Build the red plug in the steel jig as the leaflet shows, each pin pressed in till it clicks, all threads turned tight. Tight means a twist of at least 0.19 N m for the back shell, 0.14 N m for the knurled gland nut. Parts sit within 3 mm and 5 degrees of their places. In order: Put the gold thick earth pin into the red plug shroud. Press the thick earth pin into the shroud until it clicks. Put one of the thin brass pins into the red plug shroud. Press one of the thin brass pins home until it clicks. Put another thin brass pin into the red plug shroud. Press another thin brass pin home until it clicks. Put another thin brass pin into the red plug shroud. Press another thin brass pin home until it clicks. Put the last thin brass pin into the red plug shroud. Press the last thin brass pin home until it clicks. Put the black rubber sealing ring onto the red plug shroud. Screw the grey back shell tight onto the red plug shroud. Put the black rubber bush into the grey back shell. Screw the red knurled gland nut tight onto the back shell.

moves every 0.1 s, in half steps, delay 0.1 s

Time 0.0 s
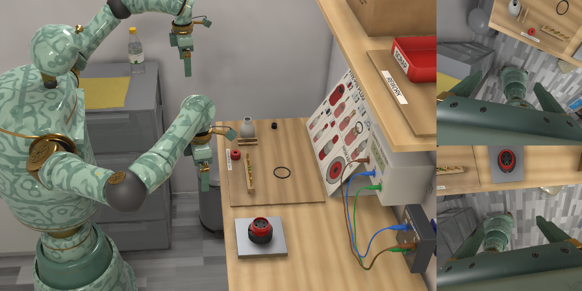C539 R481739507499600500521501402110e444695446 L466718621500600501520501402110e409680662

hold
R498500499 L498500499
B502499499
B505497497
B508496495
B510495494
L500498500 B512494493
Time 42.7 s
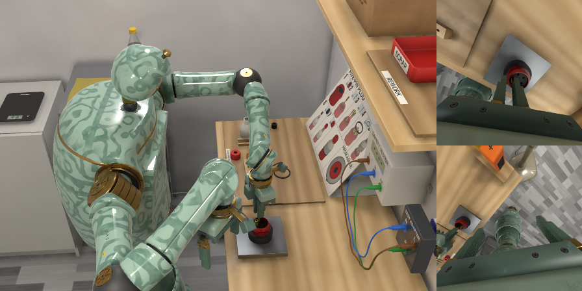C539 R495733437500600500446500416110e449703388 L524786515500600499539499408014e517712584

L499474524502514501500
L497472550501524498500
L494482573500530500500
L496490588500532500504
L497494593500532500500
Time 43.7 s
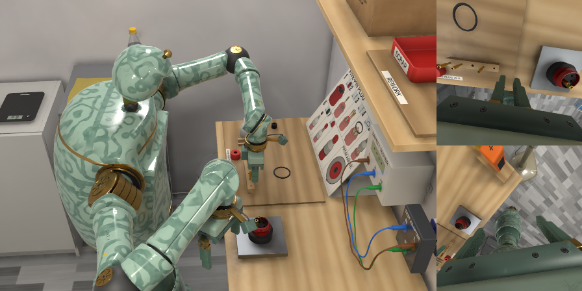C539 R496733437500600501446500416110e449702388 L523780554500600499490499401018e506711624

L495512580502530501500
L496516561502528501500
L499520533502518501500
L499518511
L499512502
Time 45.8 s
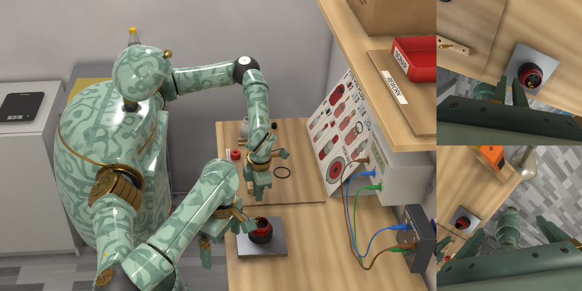C539 R496733437500600500446500416110e449702388 L524779521500600501528501404014e516707588

L502520465498482499500
L500526491
L499528502
L499524502
L500522500
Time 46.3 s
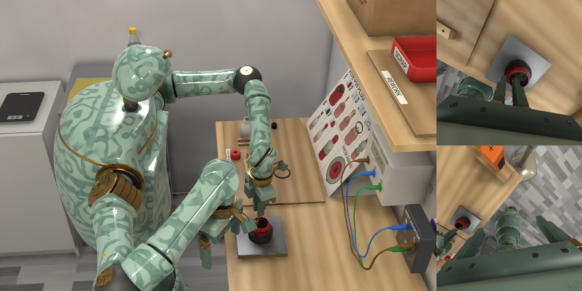C539 R496733437500600500446500416110e449702388 L524785515500600500539500408014e517710584

L500522500
hold
hold
hold
L499522502
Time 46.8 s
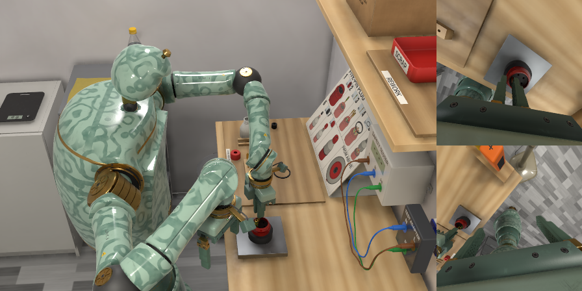C539 R495733437500600500446500416110e449702388 L524786515500600499539499408013e517711584

L499520502
L499504502
L500486504502502501500e500496504
L499474524502514501500
L495472549500524500500
L494482573500530500500
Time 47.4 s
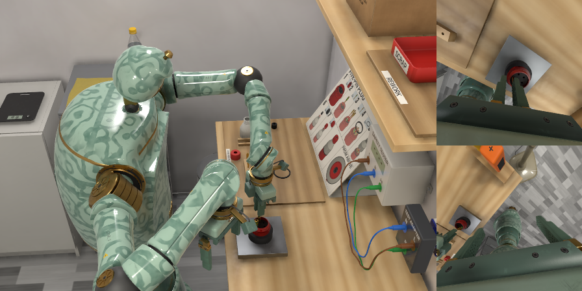C539 R496733437500600501446500416110e449703388 L524782518500600500533500405014e517709590

L496490588500532500504
L495494594502532501500
L495498594502530501500
L496498595500530500500
L496500595500532500500
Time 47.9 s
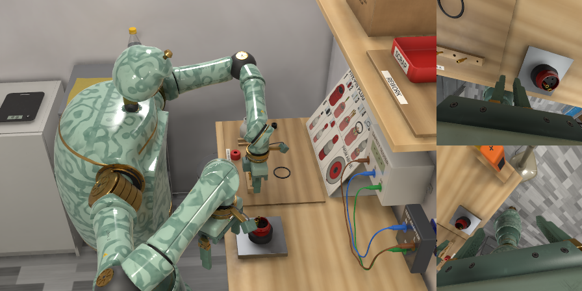C539 R496733437500600501446500416110e449703388 L523780542500600500504500400018e511710614

L494502596502532501500
L493506593502530501500
L496512579500530500500
L498518562500528500500
L498520535503518499500
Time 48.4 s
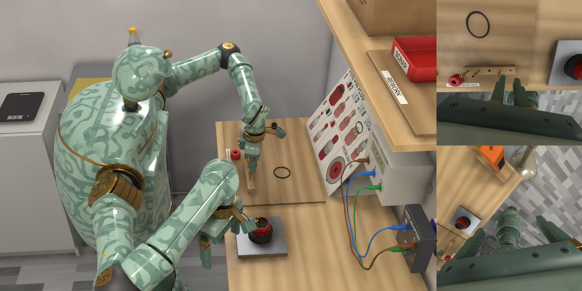C539 R495733437500600501446500416110e449703388 L522782565500600499476499403018e499715634

L499518511
L500512500
L500506500500500500500
hold
hold
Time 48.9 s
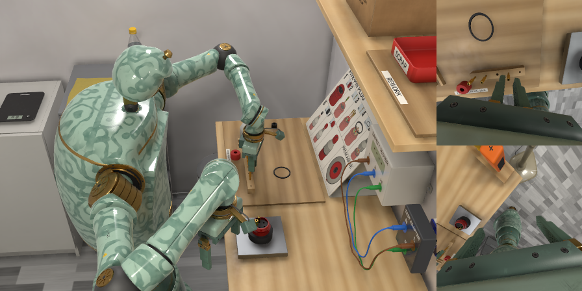C539 R496733437500600500446500416110e449703388 L522786568500600500470500405018e498716635

hold
L501488476500486500496
L500478451500474500500
L502476427500470500500
L503482414500470500500
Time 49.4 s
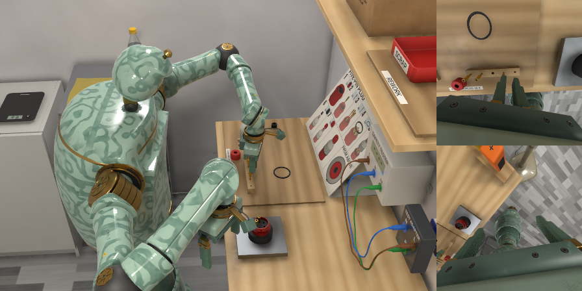C539 R496733437500600500446500416110e449702388 L522783561500600500482500402014e504713627

L504486408500468500500
L503490407500468500500e539490415
L503490407500470500500
L503490407500470500500
L504492405498470499500
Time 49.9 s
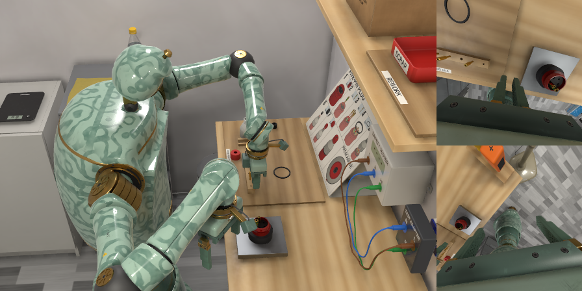C539 R496733437500600500446500416110e449702388 L523780536500600501512501401014e514709603

L504496408498470499500
L503504423498470499500
L501512440498472499500
L501522467498482499500
L501526489
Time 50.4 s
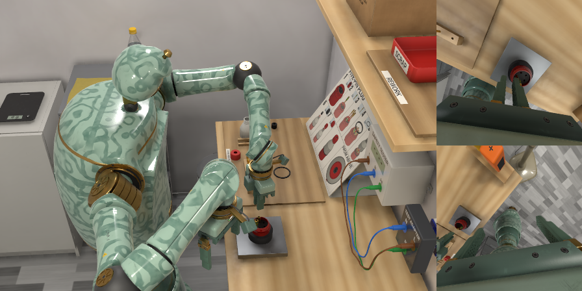C539 R496733437500600500446500416110e449702388 L524781515500600501538500407014e517708584

L500526500
L499524502
L499522502
L499520502
L499522502
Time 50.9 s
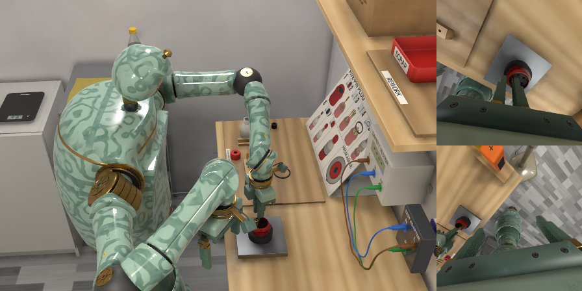C539 R495733437500600500446500416110e449702388 L524786515501600500539499408014e517711584

hold
hold
hold
L499504502
L499486506504502502500
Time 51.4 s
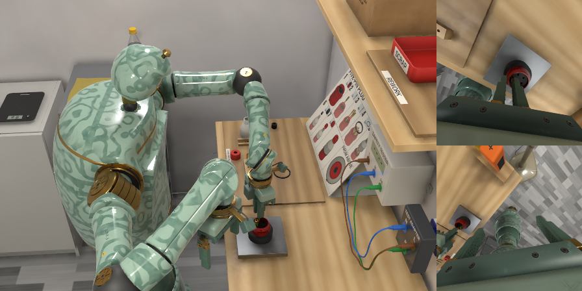C539 R495733437500600500446500416110e449702388 L524786515501600499539499408014e517711584

L499474524502512501500
L497472550500524500500
L494482573500532500500
L496490588500532500504e488504586
L497494593502530501500e481510594
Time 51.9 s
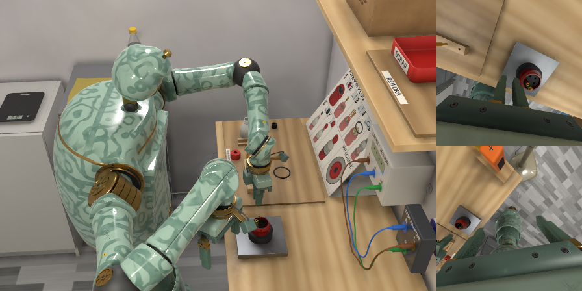C539 R496733437500600501446500416110e449702388 L524781529500600500519500402018e515709599

L496496597502530501500
L494498596500532500500
L494500596500532500500
L495502594502532501500
L496504592502530501500
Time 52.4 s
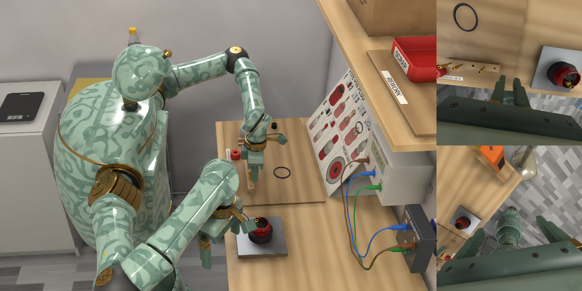C539 R496733437500600501446500416110e449702388 L523781555500600500489500401018e506712624

L496512579500530500500
L496518561500528500500
L498520535502518501500
L500518513
L499512502
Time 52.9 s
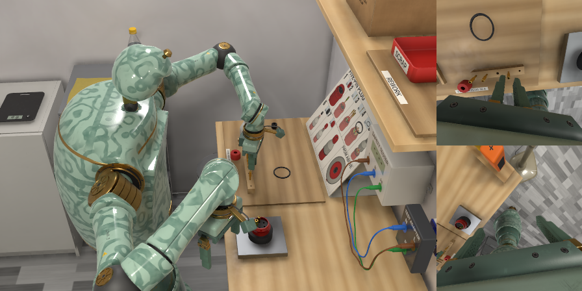C539 R496733437500600500446500416110e449702388 L522785568500600500470500404018e498716635

L500506500
hold
hold
hold
L499488475500488500496
L501478449500474500500
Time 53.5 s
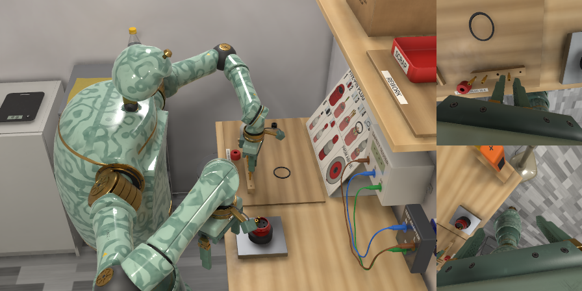C539 R496733437500600500446500416110e449702388 L522786568500600500472500404018e500716633

L503476428500470500500
L503482414500470500500
L504486408500470500500
L504488405500468500500
L503490407500468500500
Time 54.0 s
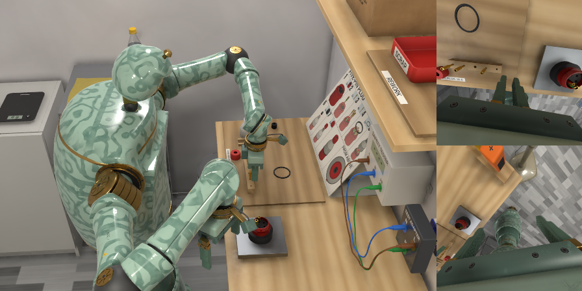C539 R496733437500600500446500416110e449702388 L523781546500600500500500400014e511710613

L503492407500470500500
L503492407498470499500e521494410
L503496407498470499500
L503504420498470499500
L502512438498472499500
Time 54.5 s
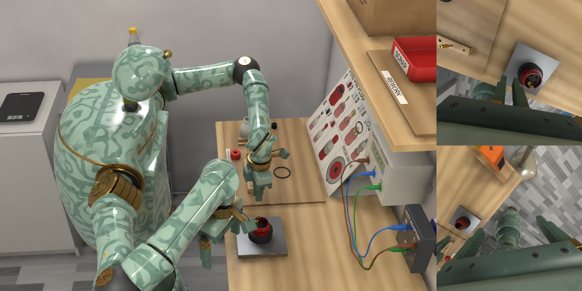C539 R496733437500600500446500416110e449702388 L524779521499600501528501404014e516707589

L501520467498482499500
L500526491
L502526501
L502524501
L499522502
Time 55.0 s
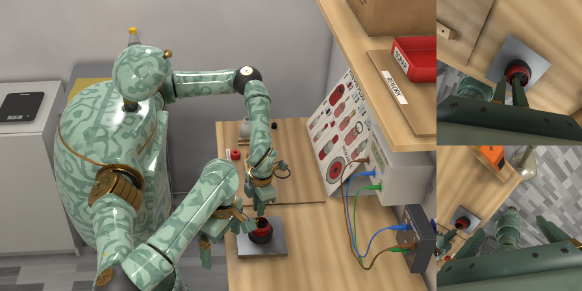C539 R496733437500600500446500416110e449702388 L525785515500600500539500408014e517711584

L497520501
L497522501
hold
hold
hold
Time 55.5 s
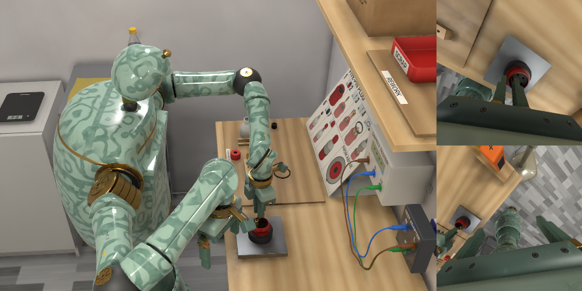C539 R495733437500600500446500416110e449702388 L525786515501600499539499408013e517711584

L497504501
L497486505504502502500
L496474525502512501500
L497472550500524500500
L496482574500530500500
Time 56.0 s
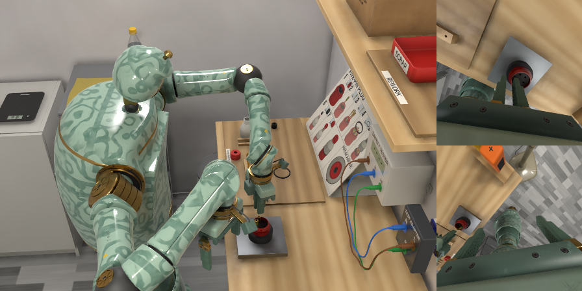C539 R495733437500600501446500416110e449702388 L524782520500600500530500405014e517709590

L496490588500532500504
L495494594502532501500
L494496596502532501500e475512593
L494498596500530500500
L496500595500530500500
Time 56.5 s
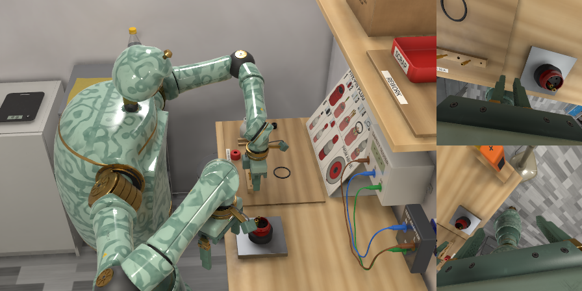C539 R496733437500600501446500416110e449703388 L523780545500600499502499400018e511711615

L496502595502532501500
L496506592502532501500
L496512579500530500500
L496516561500528500500
L496520534502518501500
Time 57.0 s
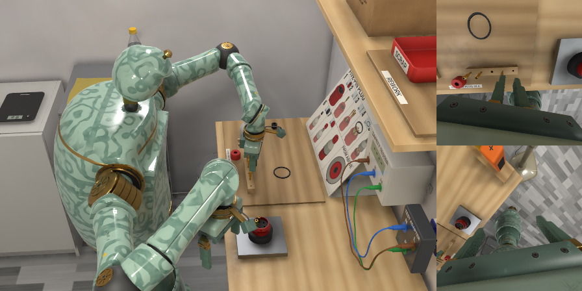C539 R495733437500600501446500416110e449703388 L522783566500600499473499404018e499715634

L498518513
L500512500
L501506498
L500502500
hold
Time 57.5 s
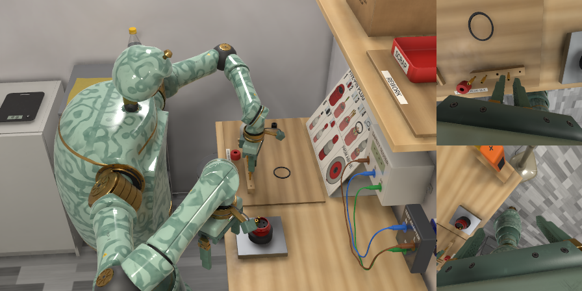C539 R496733437500600500446500416110e449702388 L522786568499600500471500404018e499717635

hold
L500488478501488498496
L500478451501474498500
L503476428500468500500
L504482412499468502500
L504486408500470500500
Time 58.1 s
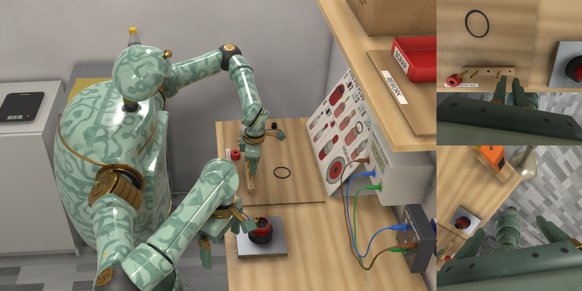C539 R496733437500600500446500416110e449702388 L523782556500600500489500401014e507712622

L503488407500470500500
L504490405498470499500
L503492407498470499500
L503492407500470500500
L504496410500470500500e515498413
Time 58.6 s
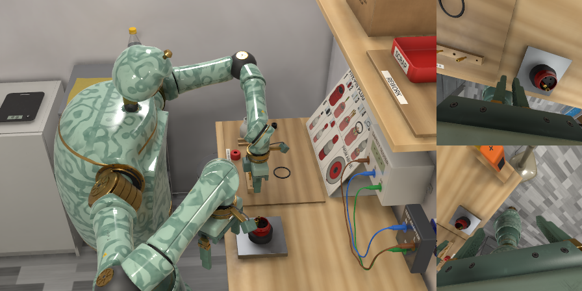C539 R496733437500600500446500416110e449702388 L524779531500600501517501401014e515707597

L503504420498470499500
L502512438498470499500
L501522467498482499500
L501526489498494499500
L500526500
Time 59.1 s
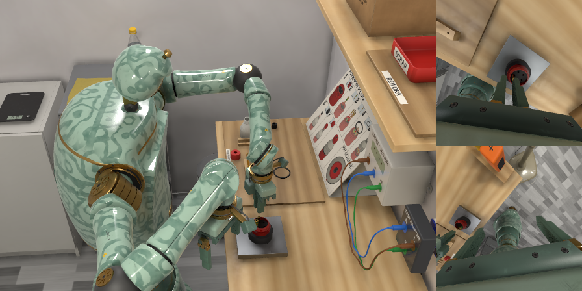C539 R496733437500600500446500416110e449702388 L524782515500600500539501408014e517710584

L499524502
L499522502
L499520502
L499522502
hold
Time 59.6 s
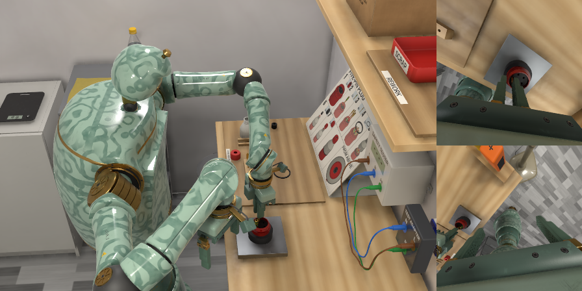C539 R495733437500600500446500416110e449702388 L524786515501600499539499408014e517712584

hold
hold
L499504502
L499486506504502502500
L499474524502514501500
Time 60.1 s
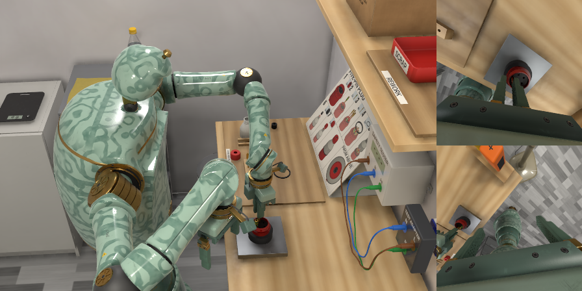C539 R496733437500600500446500416110e449703388 L524785515500600500538500408014e517711584

L497472550500524500500
L494482573500530500500
L496490588500532500504
L496494595500532500500
L496496595500530500500
